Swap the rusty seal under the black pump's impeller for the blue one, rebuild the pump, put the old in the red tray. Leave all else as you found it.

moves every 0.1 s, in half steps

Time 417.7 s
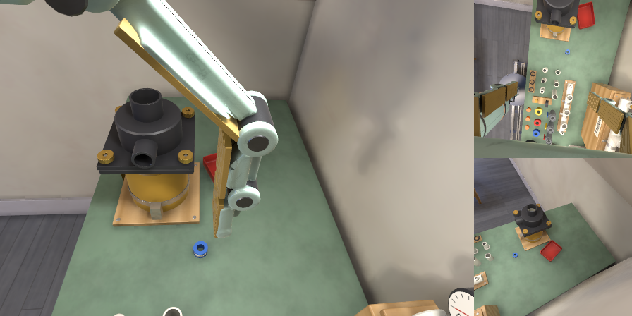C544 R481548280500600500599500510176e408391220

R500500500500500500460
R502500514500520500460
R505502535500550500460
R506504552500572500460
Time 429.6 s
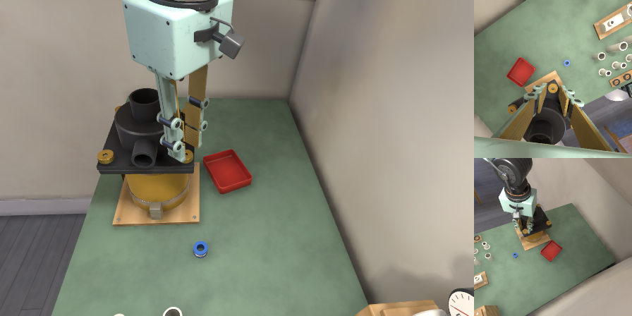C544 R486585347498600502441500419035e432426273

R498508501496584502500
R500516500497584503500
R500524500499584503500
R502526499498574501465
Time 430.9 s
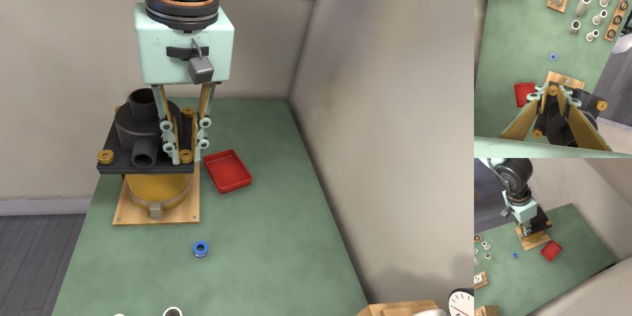C544 R486590347497600502407498465026e434428274

R500500500501416497500
R500500500503416497500
R500500500503416497500
R500500500504418498500
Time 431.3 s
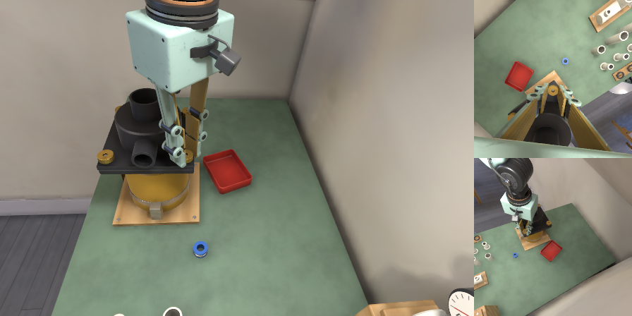C544 R486590347497600502438500422026e434429275

R500500500504418498500
R500500500504416498500
R500500500504416498500
R500498500503416497500
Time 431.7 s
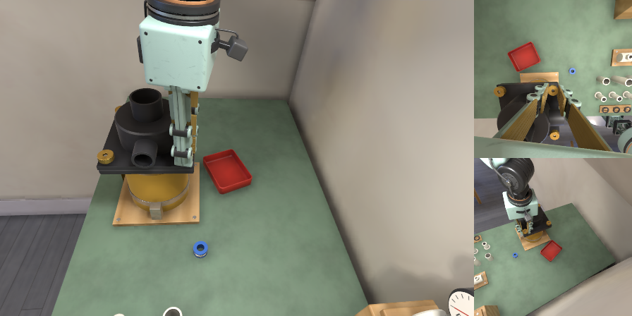C544 R486590347497600501500501400026e434429275

R500498500505416498500
R500498500505416498500
R500498500504418500500
R500500500504416498500
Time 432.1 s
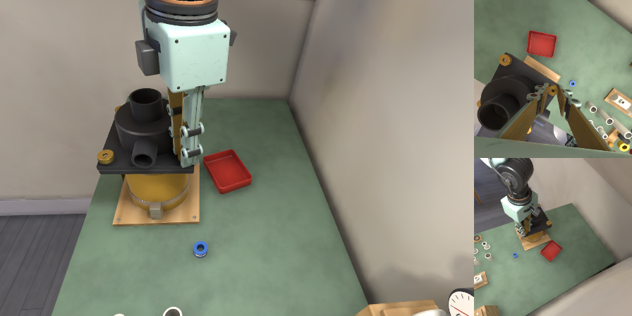C544 R486590347498600502551503414026e434429275

R500500500504416498500
R500500500504416498500
R500500500502418499500
R500500500502418499500
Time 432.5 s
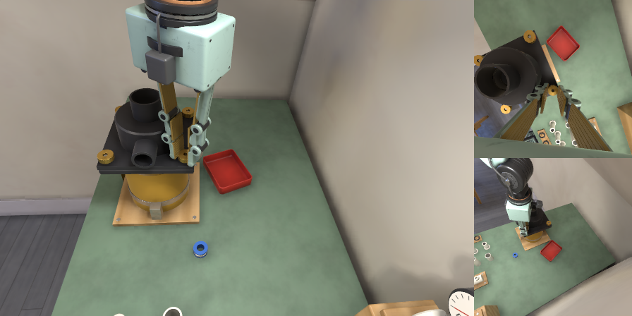C544 R486590347497600502593503464026e434429275

R500500500504416498500
R499500498504416498500
R500500500504416498500
R500500500502416499500
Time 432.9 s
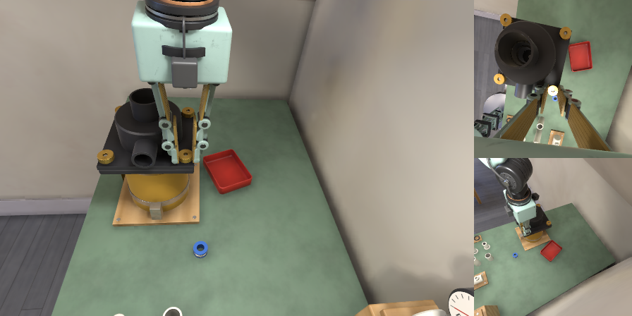C544 R486590347497600502597502524026e434428274

R500500500501416497500
R500500500503418497500
R500500500503418497500
R500498500504416498500
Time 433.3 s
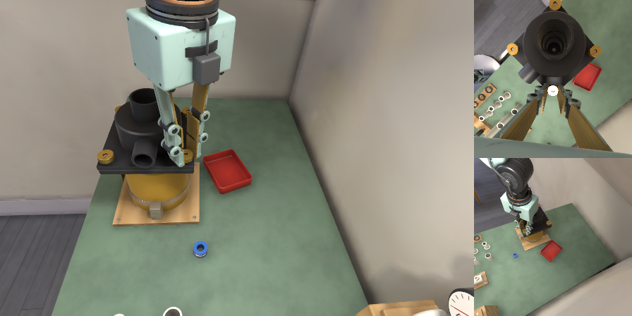C544 R486590347497600502566501575026e434429275

R500498500504416498500
R500498500505416498500
R500498500505416496500
R500498500503418497500
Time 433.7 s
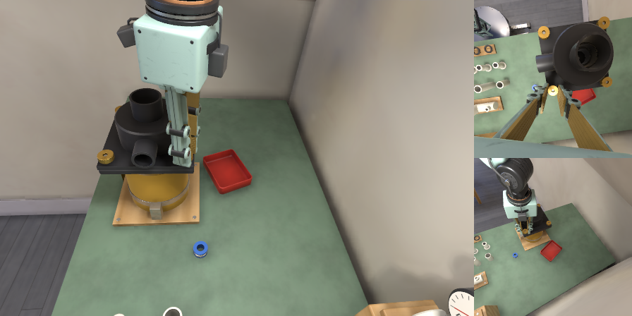C544 R486590347497600502512499599026e434429275

R500500500504420498500
R500500500504444500500
R500500500502476499500
hold
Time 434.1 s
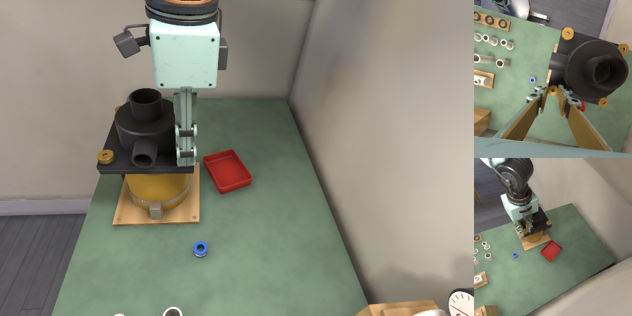C544 R486590347497600502479498598026e434429275

hold
R500500500501500502510
R500500500503500501509
hold
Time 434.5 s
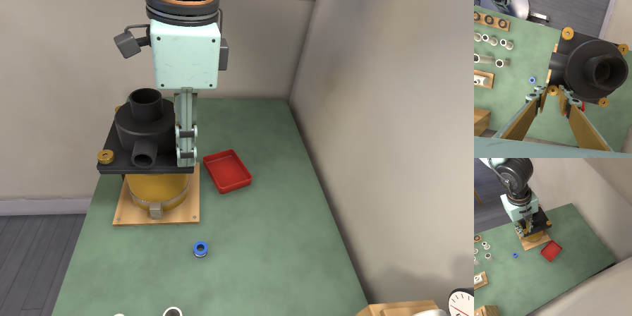C544 R486590347497600502479497598035e434429275

R500498500500500500500
R500498500500502500500
R500492500498528501500
R499478498498560501500
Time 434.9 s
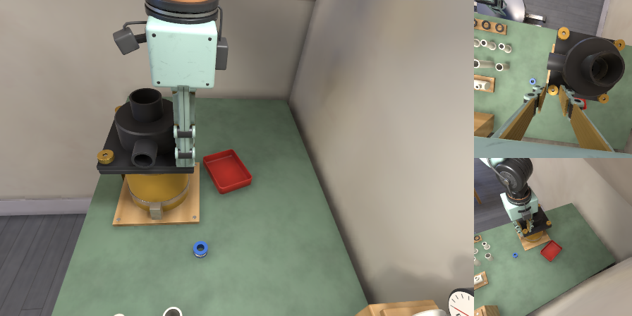C544 R486589347497600502492498600035e434428274

R500474500498580501500
R500480500498584501500
R500490500497584503500
R500496500497586503500
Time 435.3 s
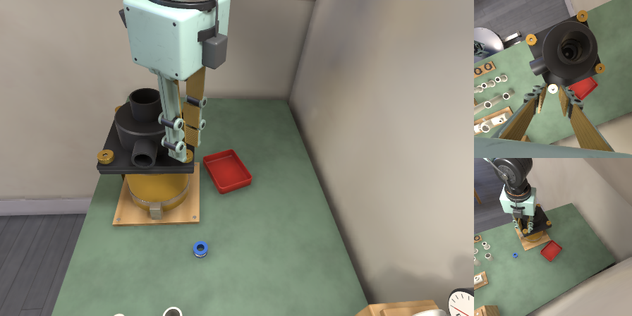C544 R486585347497600502543499590035e432426273

R500498500496586502500
R501500502498584501500
R500500500498584501500
R499498498499584503500
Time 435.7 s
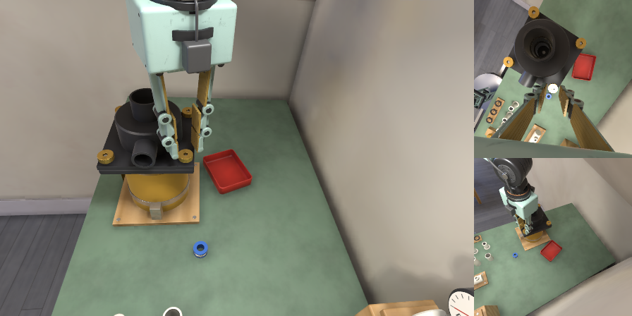C544 R486585347498600502591501541035e432426272

R500500500497584503500
R500500500496584502500
R501500502496584502500
R500500500498584501500
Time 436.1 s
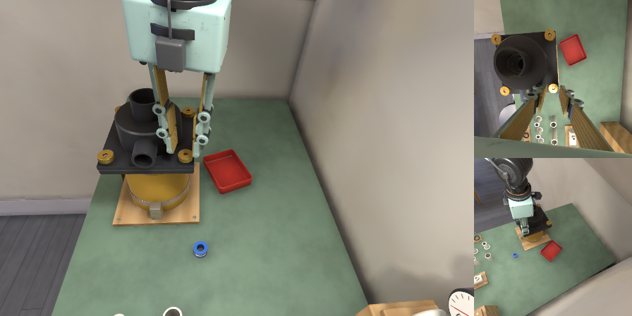C544 R486585347497600502598503482035e432426273

R502500499498584501500
R500500500499584503500
R498498501499584503500
R500502500497584503500
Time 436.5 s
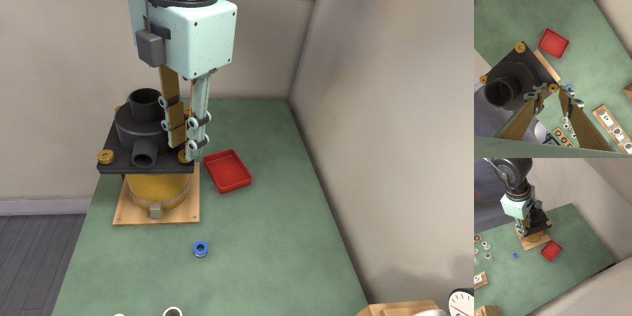C544 R486585347497600503570504429035e432426272

R500500500496586502500
R500500500496586502500
R500500500498584501500
R500500500498584501500
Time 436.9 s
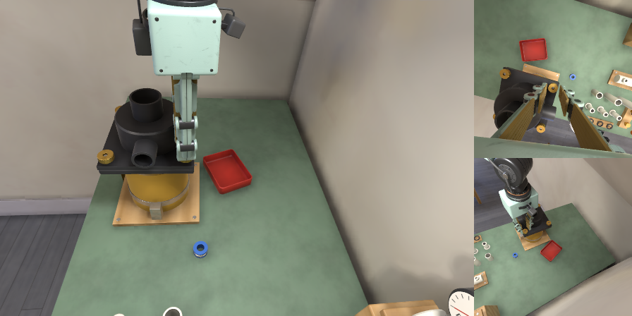C544 R486585347498600502516502401035e432426273

R500500500499584503500
R500500500499584503500
R500500500496584502500
R500500500496584502500
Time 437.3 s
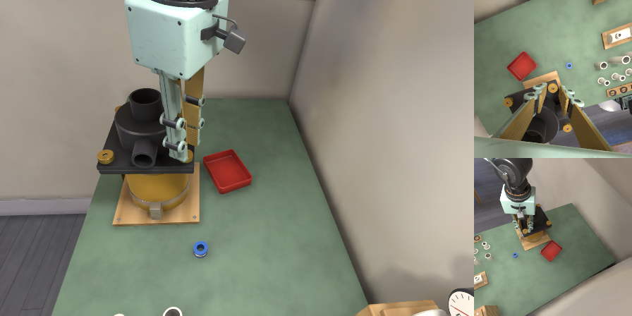C544 R486585347497600502457501410035e432426273

R500502500498584501500
R500508500498584501500
R500514500499584503500
R501522502499584503500
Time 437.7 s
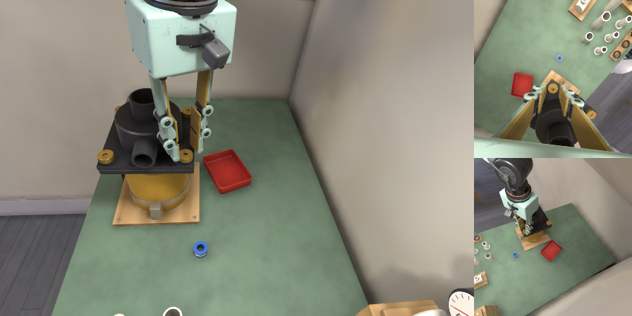C544 R486587347497600502413499451035e433427273

R502526499498580501465
R498520501498552501500
hold
hold
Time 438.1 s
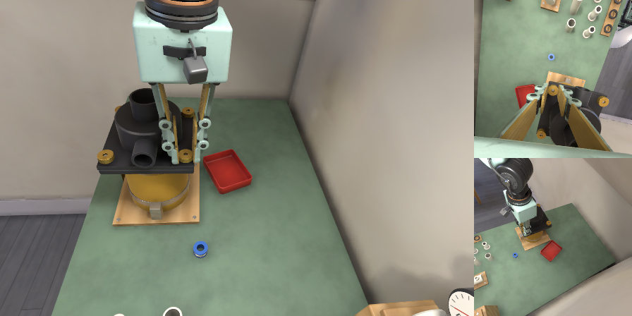C544 R486590347497600502402498480027e434429275

hold
hold
hold
hold
R500498500502466499500
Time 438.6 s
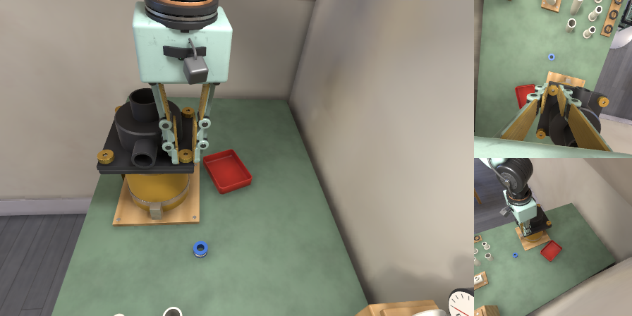C544 R486590347497600502403498478026e434429275

R500498500502434499500
R500498500502418499500
R500498500503416497500
R499498498503416497500
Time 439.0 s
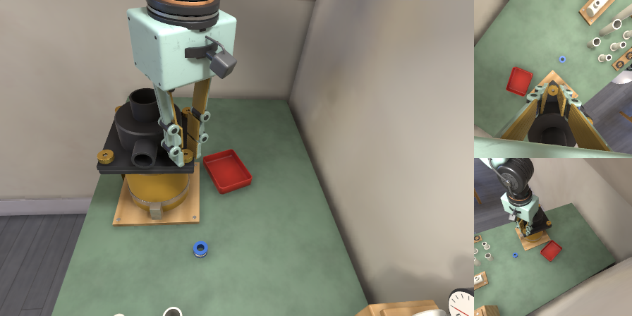C544 R486590347497600502432499427026e434429275

R499498498503416497500
R500498500504416498500
R500498500504416498500
R500498500504416498500
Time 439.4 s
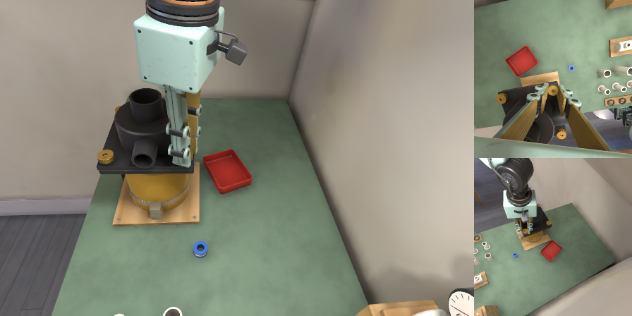C544 R486590347497600502485501401026e434429275

R500498500503418497500
R500498500505416498500
R500498500505416498500
R500498500504416498500
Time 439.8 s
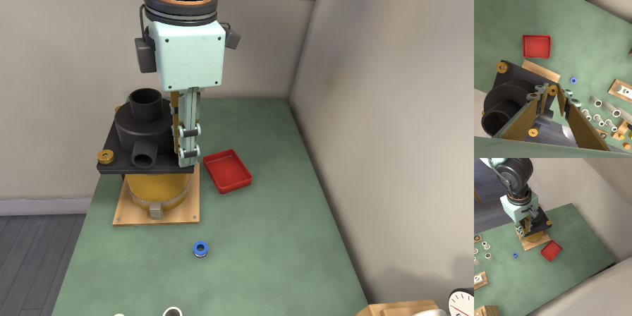C544 R486590347498600502544503410026e434428275

R500498500504418498500
R500498500504416498500
R500498500504416498500
R500498500504416498500
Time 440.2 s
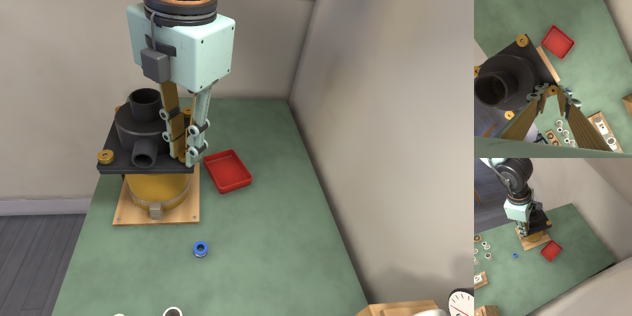C544 R486590347498600502587503451026e434428275

R500498500504418498500
R500498500504418498500
R500498500502416499500
R500498500502416499500
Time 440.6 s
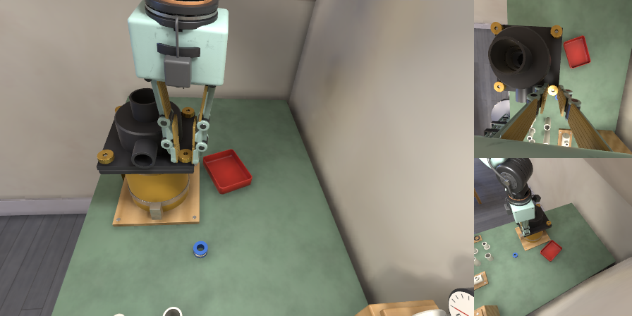C544 R486590347497600502600503509026e434428274

R500498500504416498500
R500498500504416498500
R500498500503416497500
R500498500503418497500
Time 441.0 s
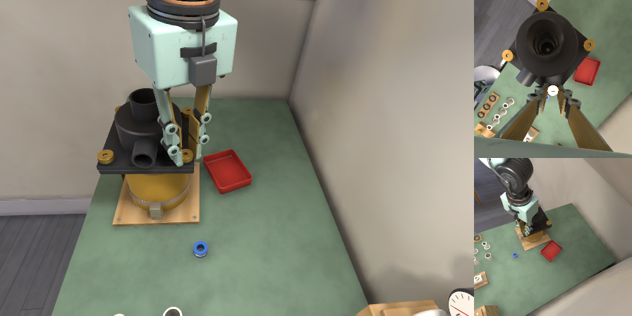C544 R486590347497600502581502558026e434429274

R500498500503418497500
R500498500503416497500
R500498500503416497500
R500498500504416498500
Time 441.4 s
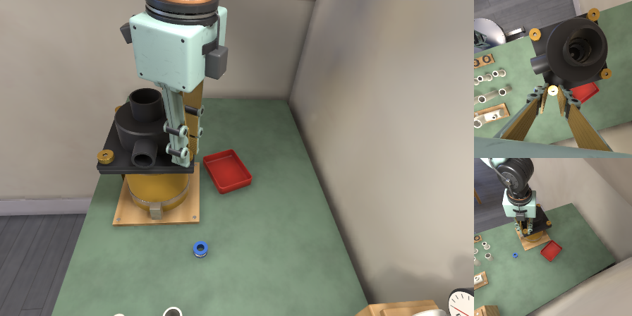C544 R486590347497600501527500596026e434429275

R500498500504416498500
R500498500504418498500
R499498498504444498500
hold
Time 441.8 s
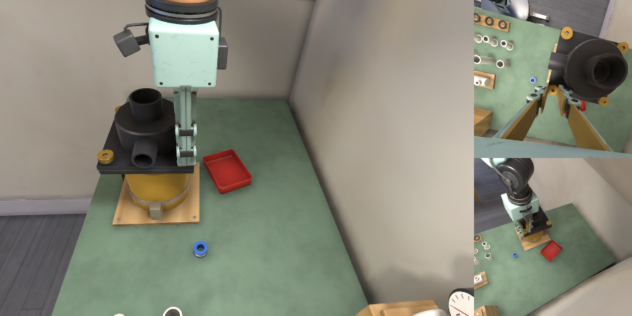C544 R486590347498600501479498598026e434429275

R499498498503496501500
hold
hold
R500498500503502501510
R500498500503502501509
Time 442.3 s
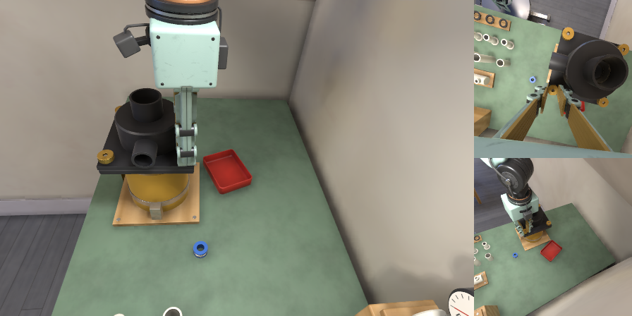C544 R486590347497600502479498598026e434429275

hold
R499500498500500500500
R500500500500502500500
R500492500500526500500
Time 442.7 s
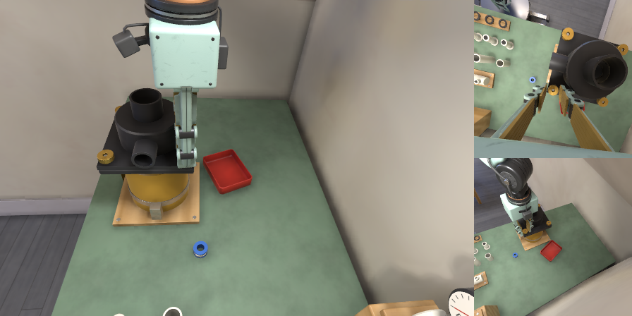C544 R486590347497600502480497598035e434428274

R500480500498558501500
R500474500497580503500
R500480500497586503500
R500488500496588502500
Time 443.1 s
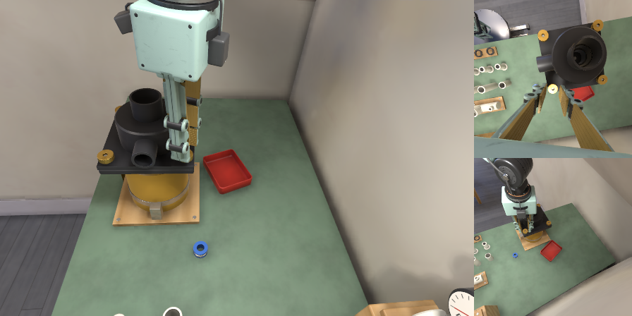C544 R487586347497600502529499596035e433426273

R498494501498586501500
R500498500498586501500
R502502499499586503500
R500500500497588503500
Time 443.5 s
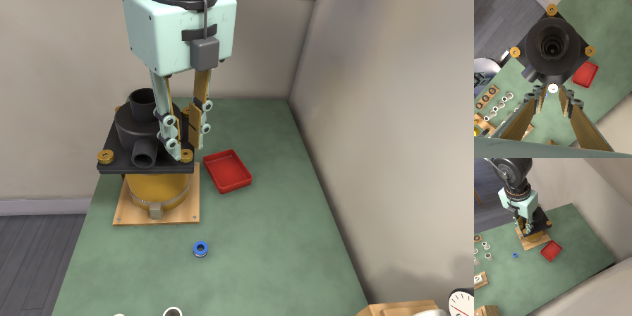C544 R486585347497600503580500561035e432426272

R500500500496588502500
R500500500496586502500
R500500500498586501500
R500500500498586501500
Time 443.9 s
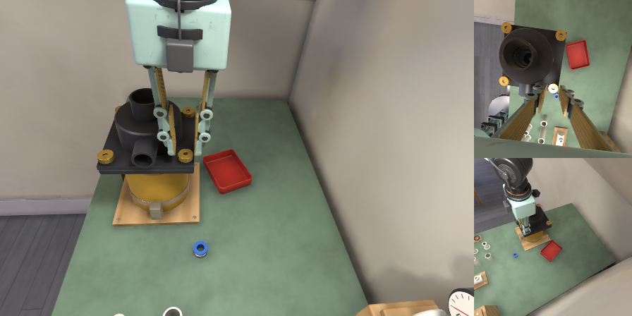C544 R486585347497600502600502502035e432426272

R498500501499586503500
R500500500497586503500
R502500499497586503500
R501500502496588502500
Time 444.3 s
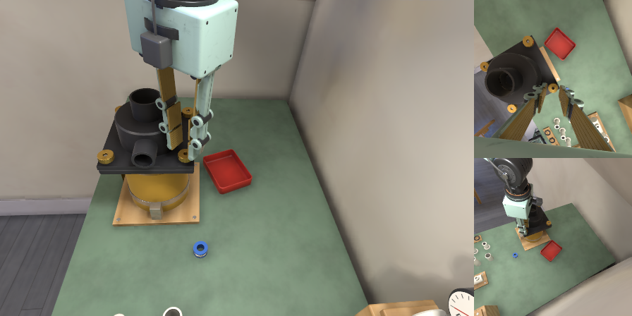C544 R486585347497600502582504443035e433426272

R500500500498588501500
R500500500498586501500
R500500500498586501500
R500500500497586503500
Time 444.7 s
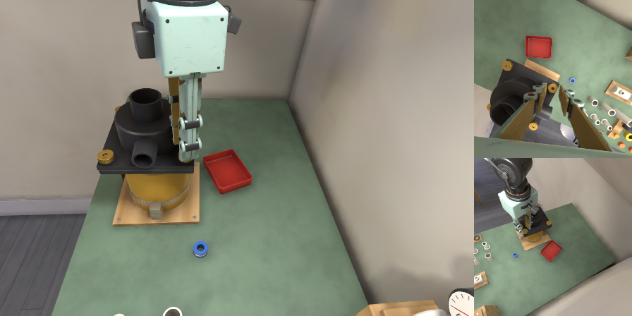C544 R487585347498600502533503406035e432426272

R500500500497586503500
R500498500498586501500
R498500501498588501500
R500500500498586501500
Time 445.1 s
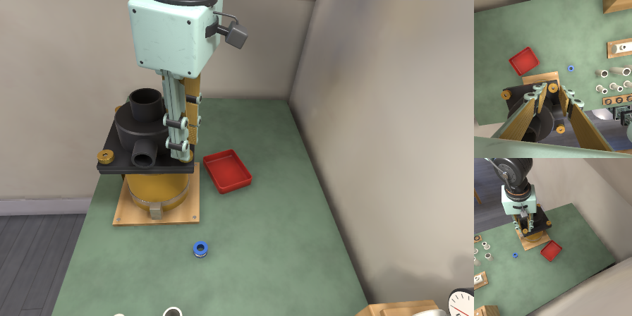C544 R486585347498600502471501404035e432426272

R502500499497586503500
R500500500497586503500
R500502500498586501500
R500510500498586501500
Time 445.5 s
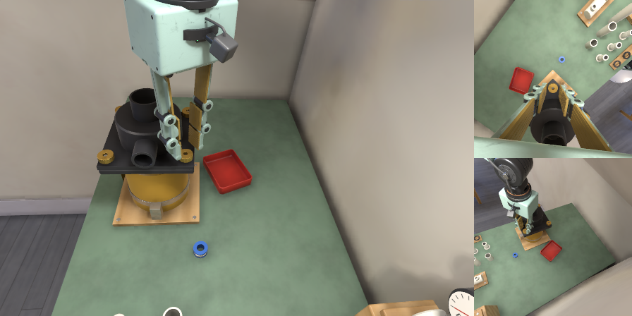C544 R487585347497600502421499439035e432426273

R498516501498586501500
R500524500497588503500
R500524500499576503465
R502516499498546501500
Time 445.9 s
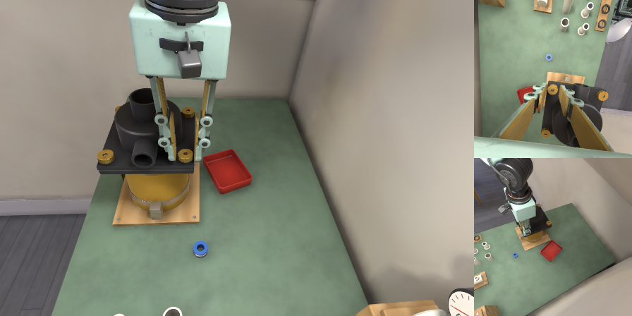C544 R486588347497600502401497489035e434428274

hold
hold
hold
hold
hold
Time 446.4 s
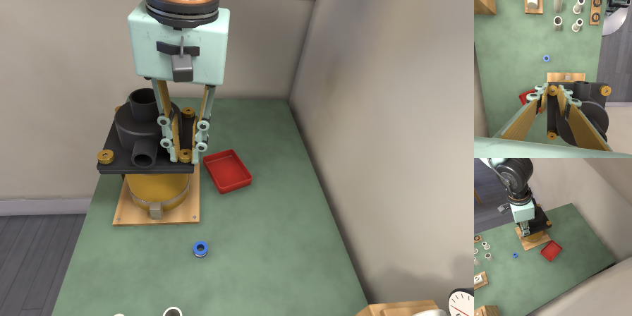C544 R486590347497600502400497502027e434428274

hold
R500500500502466499500
R500500500504432498500
R500500500503418497500
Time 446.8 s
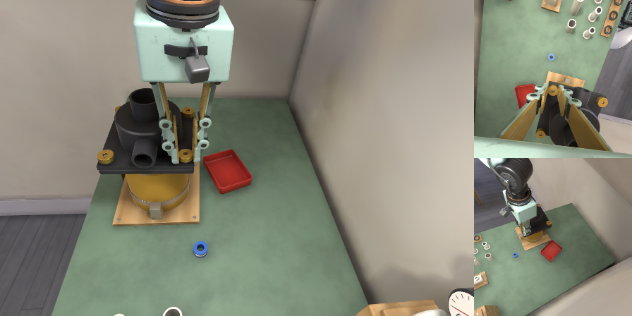C544 R486590347497600502404498471027e434428274

R500500500503418497500
R498500501501416497500
R500500500504416498500
R498500501504418498500
